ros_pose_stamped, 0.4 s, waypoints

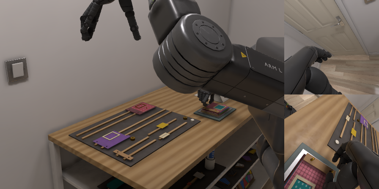R 118 -666 53, 3 -3 -100, 56 83 -1, 15, tips 17 26 106, 17 68 108, 6 43 74, -10 41 65, -22 40 58. L 466 82 531, 0 0 -100, -100 0 0, 96, tips 15 12 123, 21 -106 124, 4 -106 125, -13 -107 122, -28 -104 102. Base. Camera 331 787 646, 8 -93 -35, -100 -9 0
right_pose: {position: {x: 0.1182, y: -0.6661, z: 0.0532}, orientation: {x: 0.295, y: 0.955, z: -0.009, w: 0.017}}
right_gripper: {position: 0.0151}
right_thumb: {thumb_x: 0.0172, thumb_y: 0.0256, thumb_z: 0.1062}
right_index: {index_x: 0.0171, index_y: 0.0681, index_z: 0.1075}
right_middle: {middle_x: 0.0065, middle_y: 0.0433, middle_z: 0.0735}
right_ring: {ring_x: -0.0100, ring_y: 0.0410, ring_z: 0.0650}
right_little: {little_x: -0.0217, little_y: 0.0400, little_z: 0.0584}
left_pose: {position: {x: 0.4661, y: 0.0816, z: 0.5309}, orientation: {x: 0.707, y: -0.707, z: -0.001, w: 0.001}}
left_gripper: {position: 0.0960}
left_thumb: {thumb_x: 0.0151, thumb_y: 0.0120, thumb_z: 0.1231}
left_index: {index_x: 0.0211, index_y: -0.1057, index_z: 0.1242}
left_middle: {middle_x: 0.0040, middle_y: -0.1062, middle_z: 0.1253}
left_ring: {ring_x: -0.0125, ring_y: -0.1069, ring_z: 0.1215}
left_little: {little_x: -0.0281, little_y: -0.1044, little_z: 0.1022}
base: {forward: 0.0000, left: 0.0000, turn_left: 0.000}

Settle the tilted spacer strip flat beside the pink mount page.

right_pose: {position: {x: 0.1174, y: -0.6655, z: 0.0567}, orientation: {x: 0.295, y: 0.955, z: -0.010, w: 0.011}}
right_gripper: {position: 0.0121}
right_thumb: {thumb_x: 0.0172, thumb_y: 0.0286, thumb_z: 0.1062}
right_index: {index_x: 0.0171, index_y: 0.0651, index_z: 0.1075}
right_middle: {middle_x: 0.0065, middle_y: 0.0432, middle_z: 0.0745}
right_ring: {ring_x: -0.0100, ring_y: 0.0400, ring_z: 0.0660}
right_little: {little_x: -0.0207, little_y: 0.0387, little_z: 0.0598}
left_pose: {position: {x: 0.4661, y: 0.0817, z: 0.5309}, orientation: {x: 0.707, y: -0.707, z: 0.000, w: 0.001}}
base: {forward: 0.0001, left: 0.0000, turn_left: 0.000}
